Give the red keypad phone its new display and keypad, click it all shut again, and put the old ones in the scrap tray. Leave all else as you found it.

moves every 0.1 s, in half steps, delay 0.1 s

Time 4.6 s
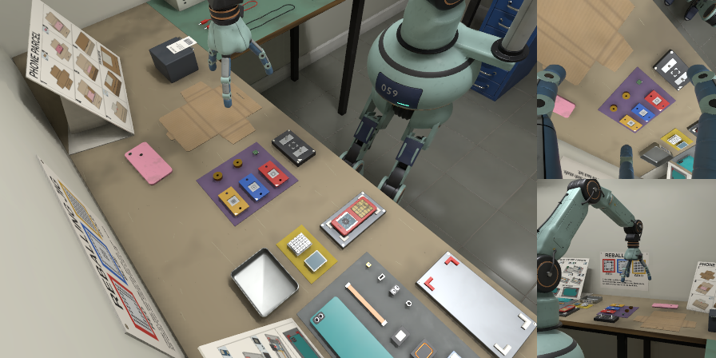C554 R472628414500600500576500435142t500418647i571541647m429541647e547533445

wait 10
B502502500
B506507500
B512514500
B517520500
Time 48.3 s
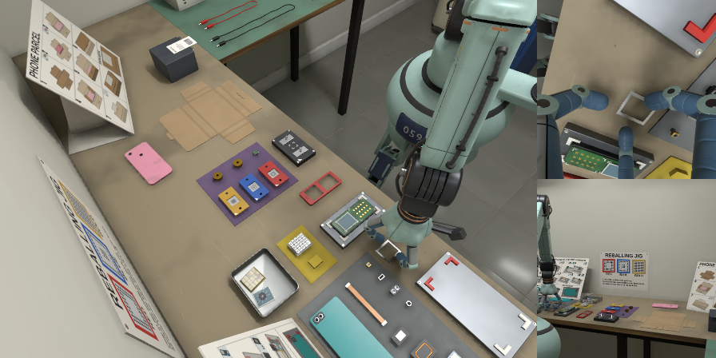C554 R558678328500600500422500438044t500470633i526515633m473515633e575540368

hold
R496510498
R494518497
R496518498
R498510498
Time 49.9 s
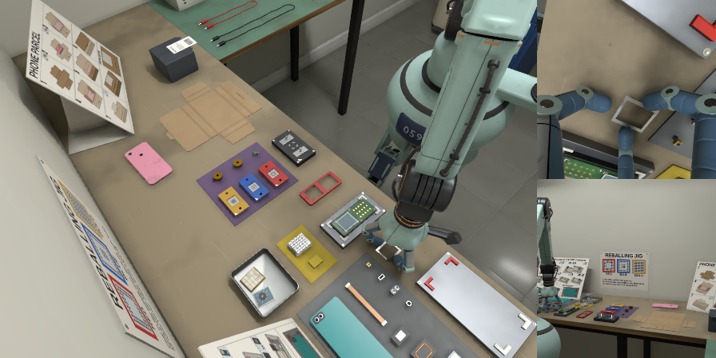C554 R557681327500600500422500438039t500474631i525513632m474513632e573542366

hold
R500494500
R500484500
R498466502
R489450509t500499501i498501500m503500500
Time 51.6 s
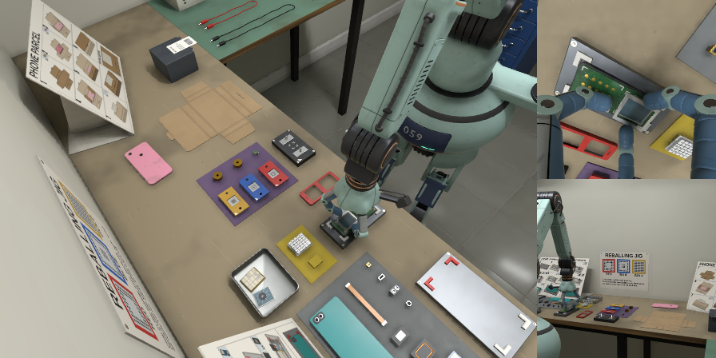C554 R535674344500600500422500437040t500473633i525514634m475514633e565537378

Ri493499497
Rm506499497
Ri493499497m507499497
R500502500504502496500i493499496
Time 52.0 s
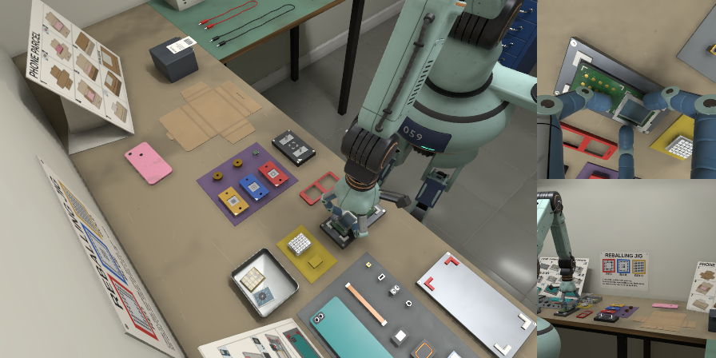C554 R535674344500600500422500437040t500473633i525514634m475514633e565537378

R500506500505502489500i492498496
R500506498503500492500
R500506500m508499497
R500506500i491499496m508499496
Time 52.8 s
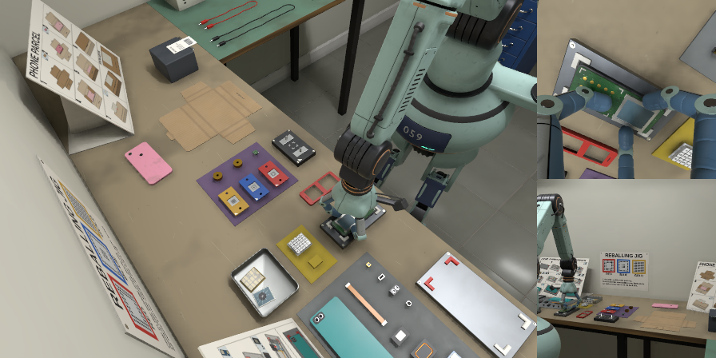C554 R535676344505600503422505438040t500473633i525513633m475514632e563539377

Rm510498497
Rt500494501i495502498m505502499
R500500500i496503498
R500498500t500495501i496503499m504503499
Ri497503499m503502500
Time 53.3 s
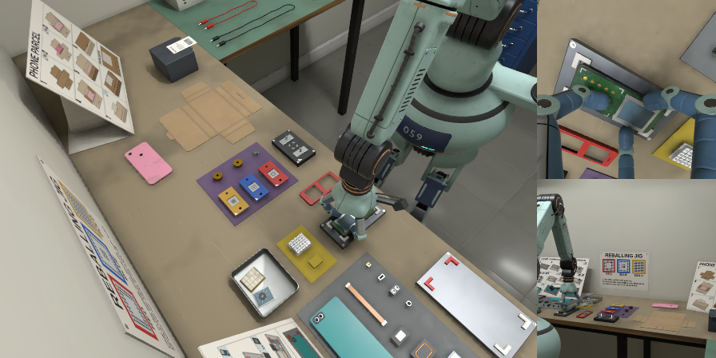C554 R535676344505600503422506438043t500469634i525514633m475515633e563539377

R500498498i497503499m502502500
Ri498503499m502502500
R498498498i499502500m501502500
Ri500502500m501502500
Ri501501500m500502500
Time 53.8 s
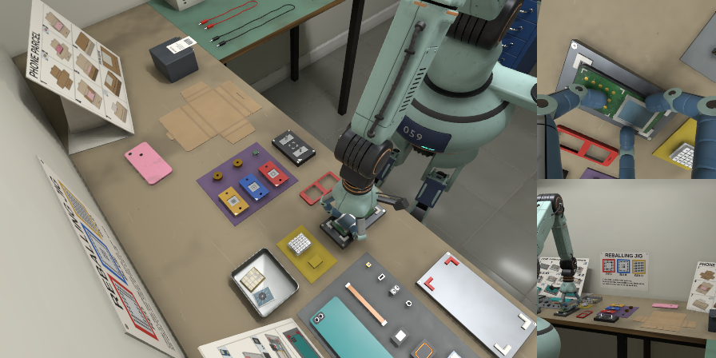C554 R536675344505600503422506438046t500467634i525517633m474516633e563539377

R500498500t500501499i499498499m502499499
R500488500t500502499i501497500m501499499
R500476500t500502499m500498499
R490472497
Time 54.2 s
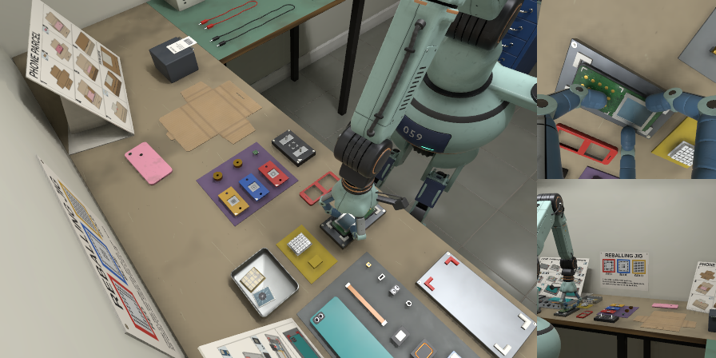C554 R535674344505600503422506438045t500468633i525516632m475517633e563538378

R477474490m499499500
R454484479500500502500
R431494469498500504500m499500500
R420500464498500504500
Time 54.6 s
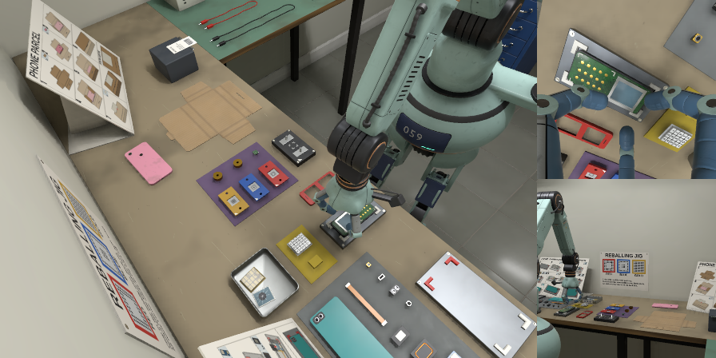C554 R530669341504600503422505438044t500469633i526515633m474515633e563537379

R418502462498500504500
R420504464496500504500
R426508467496498504500
R450520479
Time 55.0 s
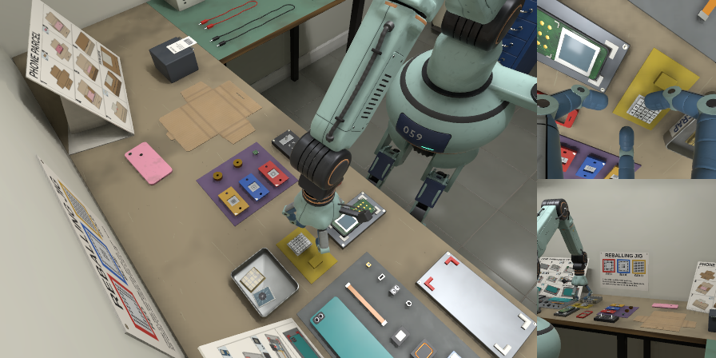C554 R510669332502600501422502438045t500469633i526515633m474515633e554548375

R477530488
R493524495
R500512498
hold
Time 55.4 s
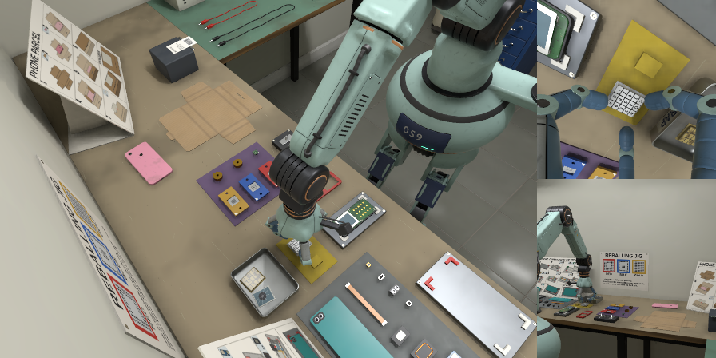C554 R505674330501600501422501437045t500469633i526515633m474515633e551552373

R500500502500500502500
hold
R500500500
R500502500
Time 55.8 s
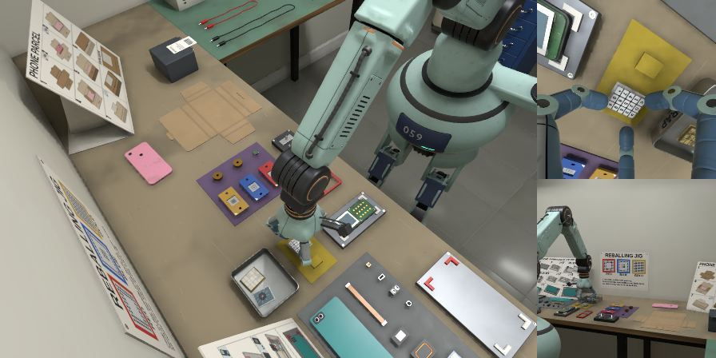C554 R505674330500600500422500437045t500469633i526515633m474515633e551552373

R500512500
R500520500500502500500
R500518500
R500510500
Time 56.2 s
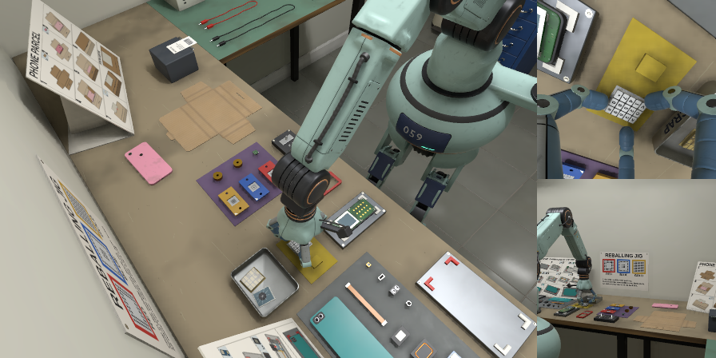C554 R505678330500600500422500438045t500469633i526515633m474515633e551554373

R500506500
hold
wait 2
Rt500503500i495497500m504497500
hold
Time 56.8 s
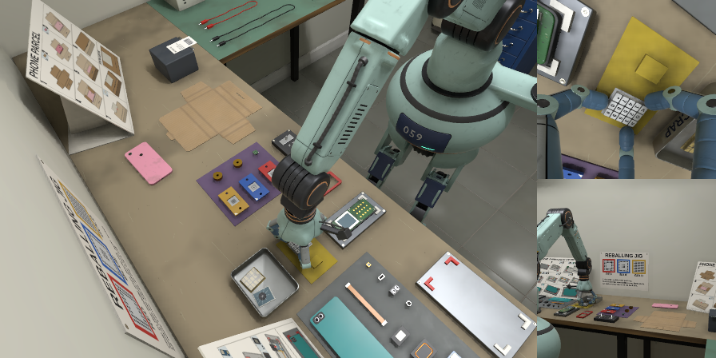C554 R505678330500600500422500438045t500469633i526515633m474515633e550554372

Rt500506500m504498500
Rt500505500i495497500m504498500
Rt500505500i500500499m500501500
Rt500500499i497499498m503499498
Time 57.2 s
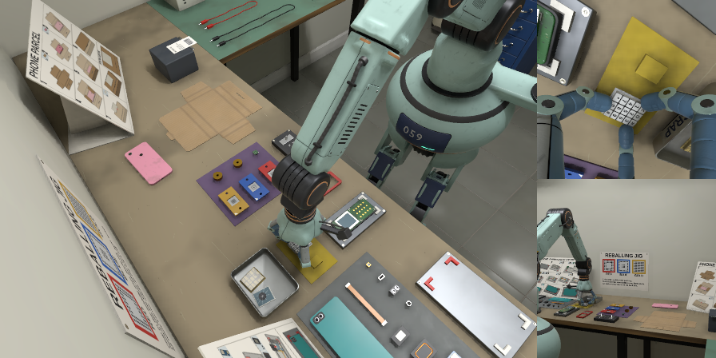C554 R505678330500600500422500438036t500474633i523513634m476513633e550554372

Rt500501498i495498497m505497497
hold
Rm505498498
hold
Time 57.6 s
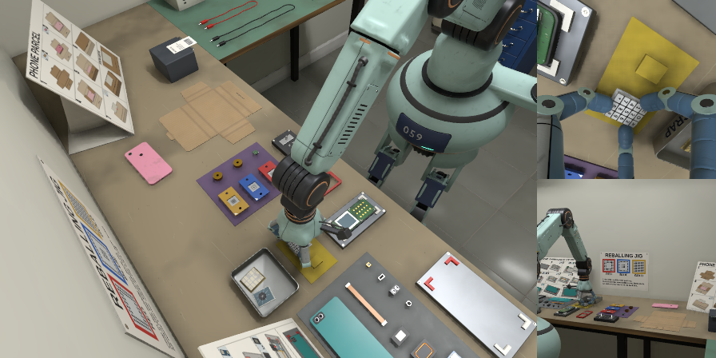C554 R505678330500600500422500438035t500475632i523512633m476512633e550554372

hold
R500492500
R502484502
R504472502
R511462505
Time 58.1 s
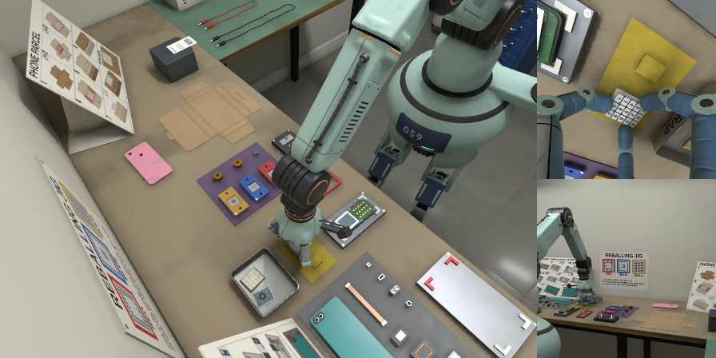C554 R505677330500600500422500438035t500475632i523512633m476512633e551553373

R534464517
R559474530
R576486539
R583494542
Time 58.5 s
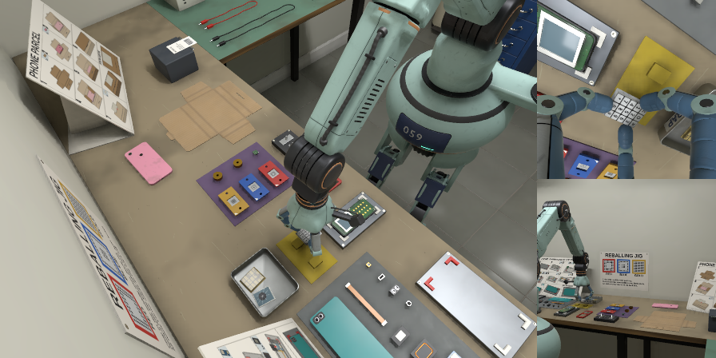C554 R513670334500600500422500438035t500475632i523512633m476512633e556545376

R583500544
R581500542
R581500542
R574502539
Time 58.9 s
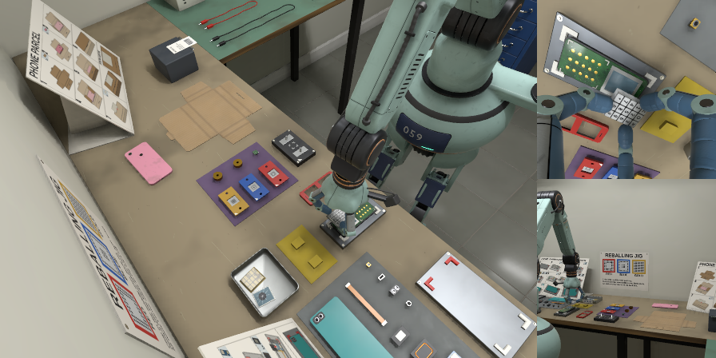C554 R530669343499600500422500438035t500475632i523512633m476512633e565535381

R553512527
R532520515
R513520507
R502514502
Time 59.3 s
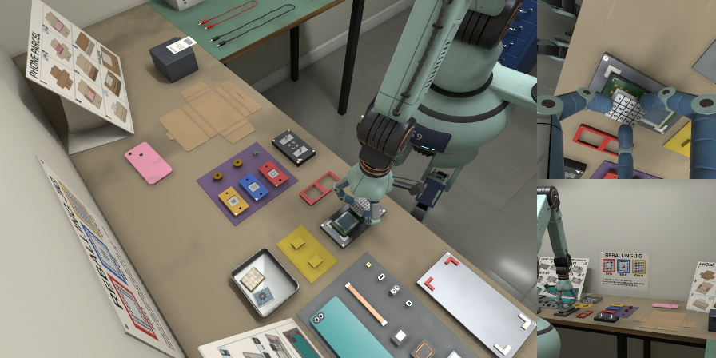C554 R542671349500600500422500438035t500475632i523512633m476512633e569532382

R500510500
hold
R500502500
hold
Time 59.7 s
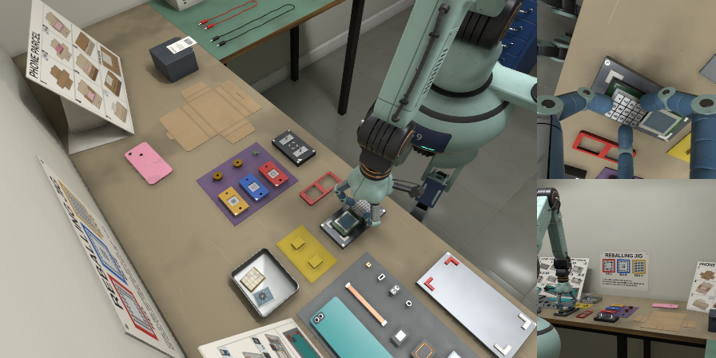C554 R543674350500600500422500438035t500475632i523512633m476512633e568533381

hold
R500504500500498500500
R500506500500496500500
R500506500
R500506500
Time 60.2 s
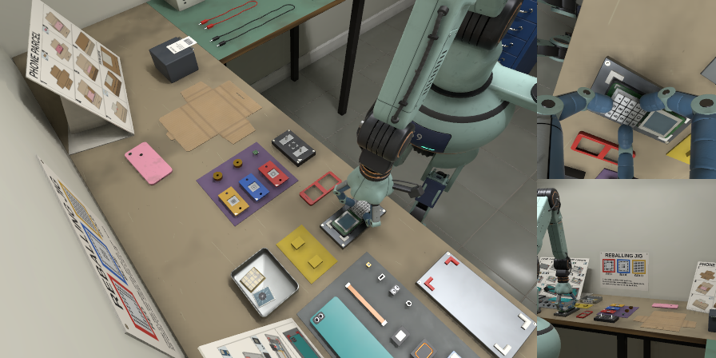C554 R543674350500600500423500437035t500475632i523512633m476512633e568534380

R500506500
hold
hold
R500500500
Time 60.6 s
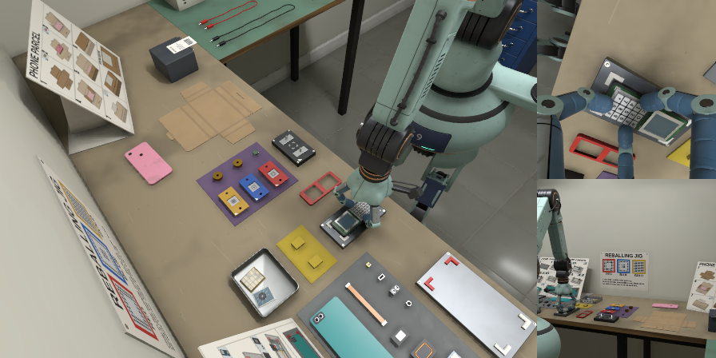C554 R543675350500600500423500436035t500475632i523512633m476512633e567535379

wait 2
Rt500501500i498499499m503500499
Rt500499500i499500500m501500500
Rt500498500i502501500m498501500
Rt500496500i504502500m496502500
Ri504503500
Rt500497500m498502500
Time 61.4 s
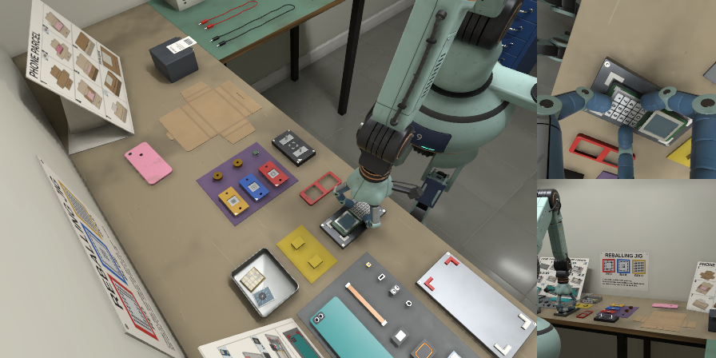C554 R543675350500600500423500436039t500473632i524513633m475513633e567535379

Rm500501500
hold
Rt500499501
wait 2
R500494500t500496504i506504506m495504506
R498486502t500494505
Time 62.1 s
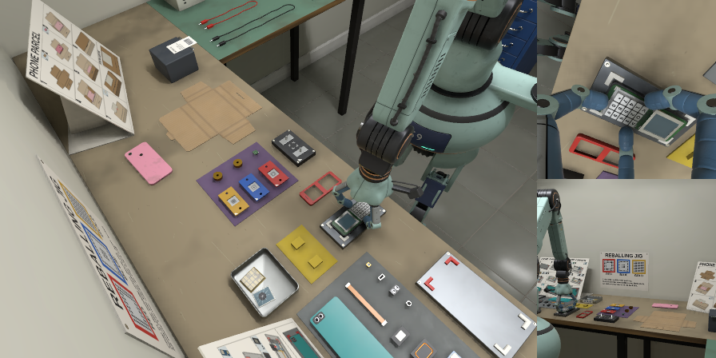C554 R543675350500600500423500436045t500469633i527515633m473515633e567535379

R493472511
R484464526
R465474552t500499501
R447492574500502500500
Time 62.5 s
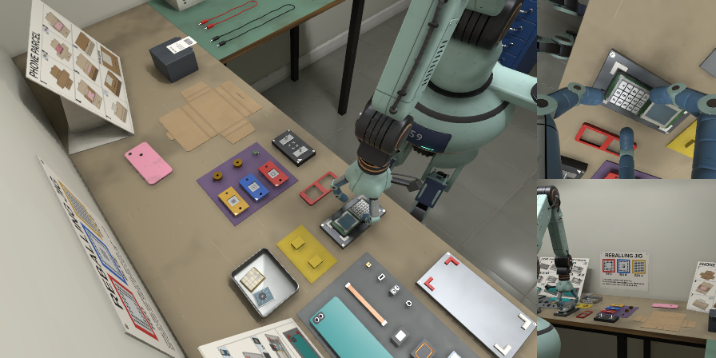C554 R541670352500600500423500436058t500464638i532518639m468519639e569531384

R440500582
R444504580t500499501
R460520560
R479534532
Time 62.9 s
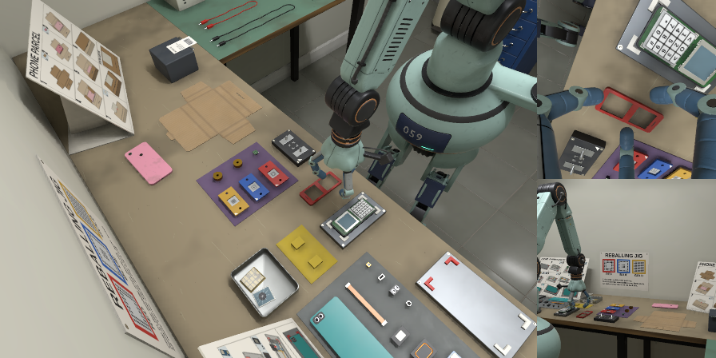C554 R529669369500600500422500437058t500463639i533518639m468519639e563530392

R491528511
R498514502
R500504500500502500500
hold
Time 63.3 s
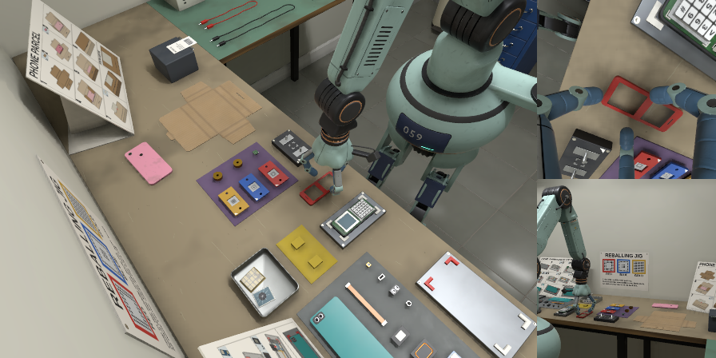C554 R526675373500600500422500437059t500463639i533518639m468519639e558533392

R500500500
hold
R502502500
R502514500504500496500
R500524500507500493500
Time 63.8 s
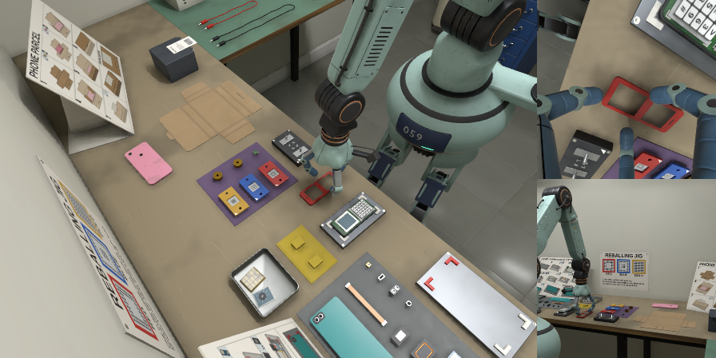C554 R526675373500600500422500438059t500463639i533518639m468519639e558533392

R500522500505500493500
R500512500
hold
R500502500
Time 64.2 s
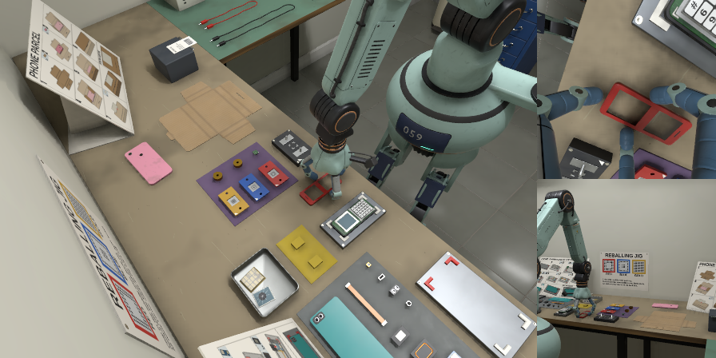C554 R526679373504600503422506438059t500463639i533518639m468519639e555537389

hold
hold
R500502500t500502498i495498494m504497494
R500504500t500505493
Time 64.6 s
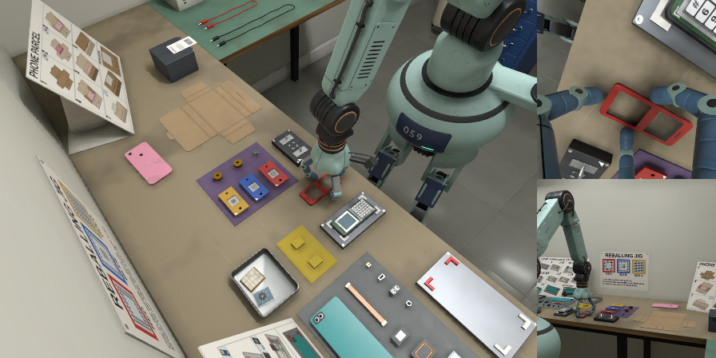C554 R526679373504600503422505438058t500463639i532518639m468519639e555537389

R500506500t500505494i496498495m504497495
R500506500i496498498m504498498
Ri500500501m500501501
Rt500501500m500501501
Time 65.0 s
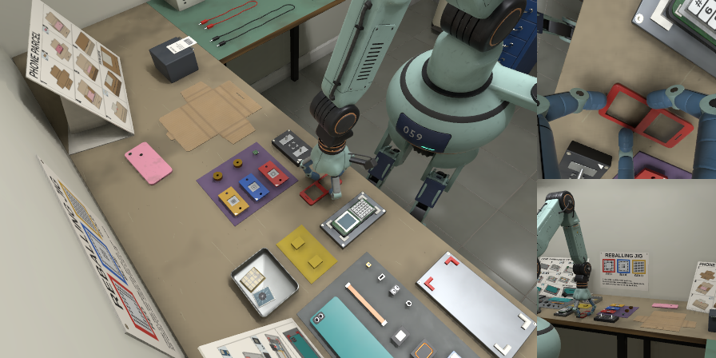C554 R526680373504600503422505438049t500468633i529516633m471516633e554538389

Rt500502500
Rt500503500
Rt500503500
Rt500500501i497498499m503498499
R500500500t500502499i493496497m507496497
R500494500t500503498i492495496m509495496
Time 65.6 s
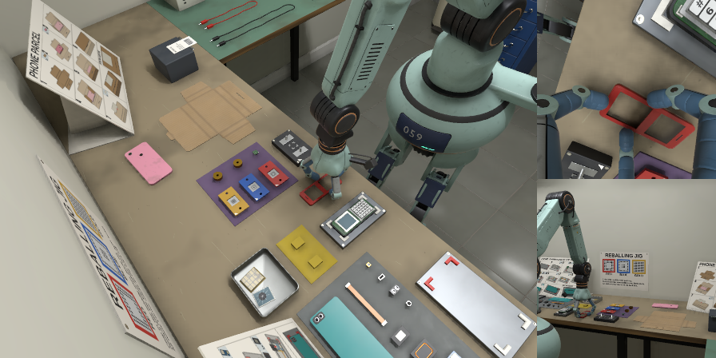C554 R527680373504600503422505438048t500470633i529517634m471517634e554538389

R500486500t500503498i493497497m507497497
R502474498t500504498i492497497m508497497
R505462493t500505498i491497497m509496497
R516456476i490496496m510496496
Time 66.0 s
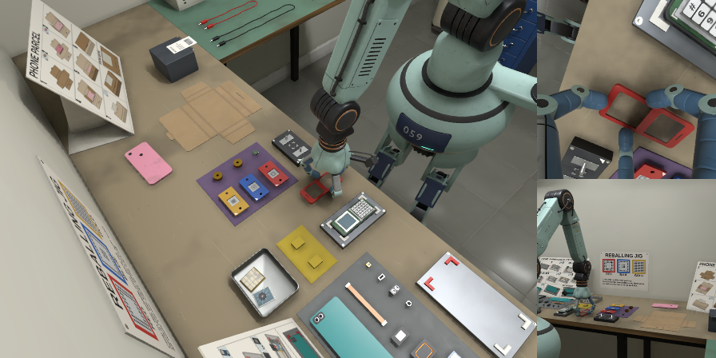C554 R527677373504600503422505438048t500469633i529515634m471516634e556535390

R530460459t500506498m510495496
R542476441
R548492433
R547498431502498498500
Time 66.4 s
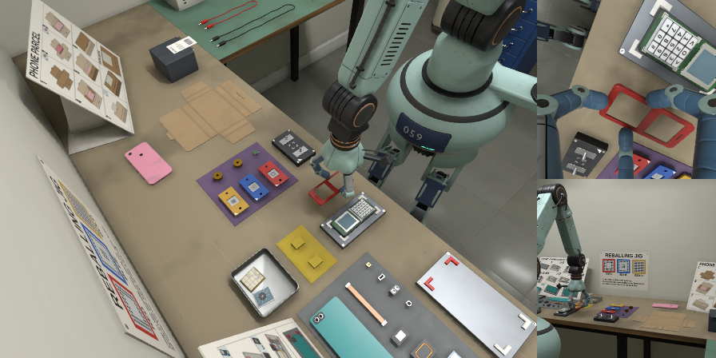C554 R533669365504600503422505438048t500469633i529516634m471516634e564531389

R546500435
R533506452
R521514472
R509514485
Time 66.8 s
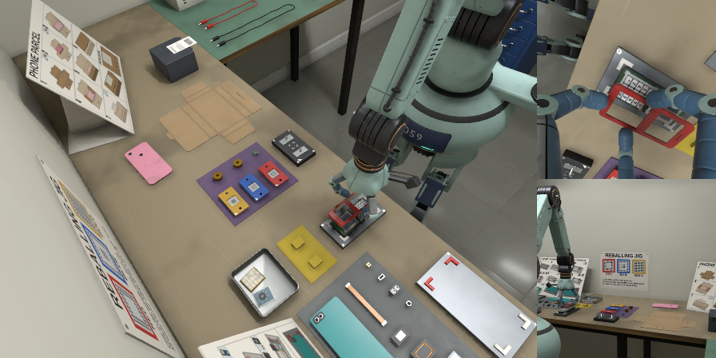C554 R543670351504600505422506437048t500469634i529516634m471516634e568532382

R501512494
R500508500
R500506502
hold
